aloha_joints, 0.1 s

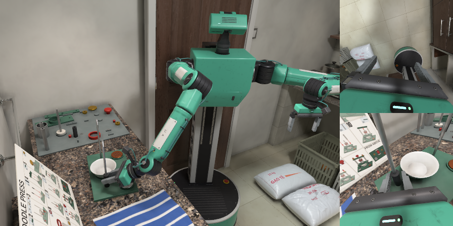R joints 103 -9 144 78 144 -46 -52, 613 -571 56, -20 -86 -46, -97 22 0, 30. L joints 84 68 -72 126 96 -101 58, 448 318 188, 0 0 -100, 0 -100 0, 110. Torso joints 685. Base. Camera 1448 -392 814, -88 7 -47, 7 100 3
[1.469, 1.193, -1.260, 2.204, 1.669, -1.767, 1.016, 1.00, 1.802, -0.153, 2.519, 1.366, 2.518, -0.796, -0.916, 0.28, 0.685, 0.000, 0.000, 0.000]

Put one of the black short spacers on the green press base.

[1.469, 1.192, -1.260, 2.203, 1.668, -1.766, 1.016, 1.00, 1.802, -0.154, 2.519, 1.366, 2.518, -0.797, -0.915, 0.28, 0.685, 0.000, 0.000, 0.000]
